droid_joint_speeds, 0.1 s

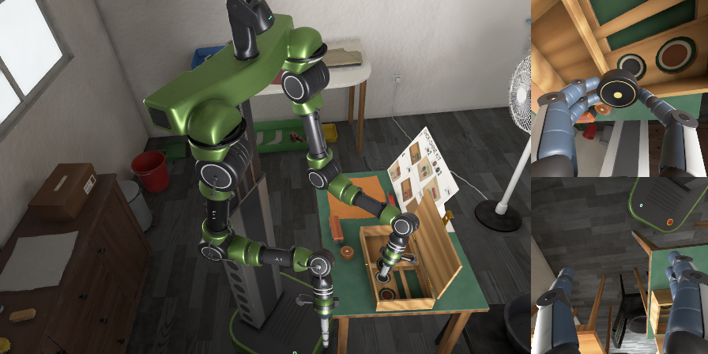R joints -15 -21 116 -39 -85 -105, 353 -219 948, 0 0 -100, -50 87 0, 126, tips 0 -75 146, 12 74 147, -12 74 147. L joints -11 5 83 29 -89 109, 445 116 889, -20 19 -96, 8 -97 -21, 49, tips 0 32 145, 12 -34 146, -12 -33 146. Torso joints 799. Base. Camera 617 -752 2151, -45 58 -67, 84 53 -11

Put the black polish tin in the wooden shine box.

[-0.01, -0.01, 0.01, 0.00, -0.01, 0.01, 0.00, 0.000, 0.000, 0.000, 0.000, 0.000, 0.000, 0.000, 0.000, 0.000, 0.00, -0.01, 0.01, 0.00, 0.00, 0.00, 0.73, 0.000, 0.000, 0.000, 0.000, 0.000, 0.000, 0.000, 0.000, 0.000, 0.000, 0.000, 0.000, 0.00]
